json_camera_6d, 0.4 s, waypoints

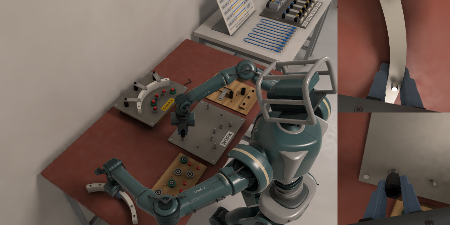R 69 96 1505, 3 68 74, 100 3 -8, 22. L -212 355 1355, 3 68 73, 58 -61 54, 19. Base. Camera 1239, -3 -68 -74
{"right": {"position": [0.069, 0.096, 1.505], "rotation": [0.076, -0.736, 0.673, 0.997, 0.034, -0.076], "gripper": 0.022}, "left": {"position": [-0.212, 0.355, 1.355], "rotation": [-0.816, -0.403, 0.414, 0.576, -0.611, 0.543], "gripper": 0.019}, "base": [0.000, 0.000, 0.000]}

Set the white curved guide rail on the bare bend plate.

{"right": {"position": [0.069, 0.105, 1.515], "rotation": [0.076, -0.736, 0.673, 0.997, 0.034, -0.075], "gripper": 0.000}, "left": {"position": [-0.212, 0.354, 1.354], "rotation": [-0.816, -0.403, 0.414, 0.576, -0.609, 0.545], "gripper": 0.000}, "base": [0.000, 0.000, 0.000]}
